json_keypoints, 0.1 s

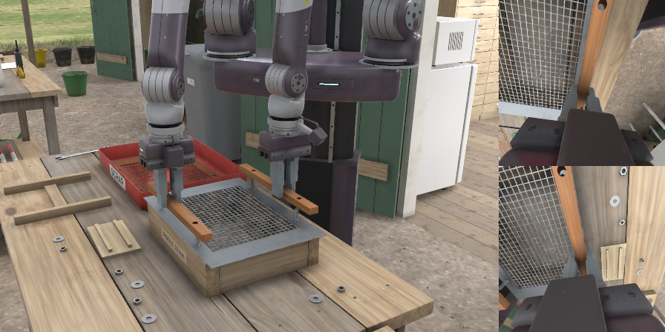R 439 -188 119, 1 0 -100, 72 -69 1, 19. L 328 15 118, 1 0 -100, -72 69 -1, 19. Base. Camera 1300 238 532, -90 -27 -34, -29 96 0
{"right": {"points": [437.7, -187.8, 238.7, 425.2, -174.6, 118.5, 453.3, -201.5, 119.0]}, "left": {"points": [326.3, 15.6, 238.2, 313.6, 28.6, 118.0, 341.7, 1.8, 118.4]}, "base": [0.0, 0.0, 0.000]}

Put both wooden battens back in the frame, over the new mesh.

{"right": {"points": [435.1, -185.0, 238.3, 429.5, -178.2, 118.2, 443.9, -192.0, 118.4]}, "left": {"points": [328.7, 12.9, 237.7, 322.8, 19.3, 117.6, 337.3, 5.5, 117.8]}, "base": [0.1, 0.0, 0.000]}
